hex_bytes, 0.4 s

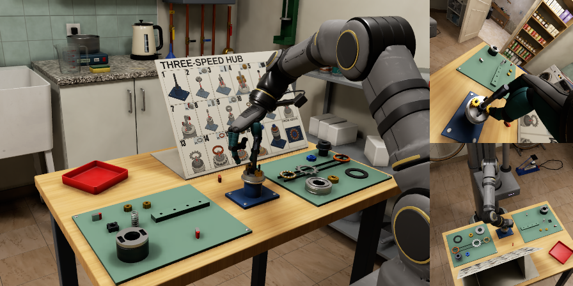R 75 338 803, 6 99 -13, -92 1 -40, 12, tips 13 22 105, 13 57 106, 5 36 61. Base. Camera 422, 1 36 93, 100 -3 0

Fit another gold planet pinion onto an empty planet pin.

7F9B5E7A67C3655AE7D96800800800800800800800800800800800800
